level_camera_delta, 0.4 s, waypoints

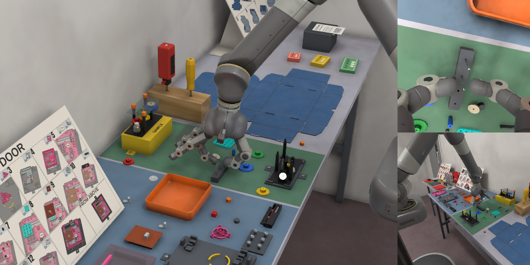R 68 966 1488, -9 100 3, -97 -10 23, 14, tips 0 -20 158, 30 125 157, 0 18 160, -30 125 157. Base. Camera 1002, 1 50 86, 100 -1 0

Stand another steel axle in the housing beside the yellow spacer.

R500500500500500500487t500507500i500500500m500492500r500500500 B500500500
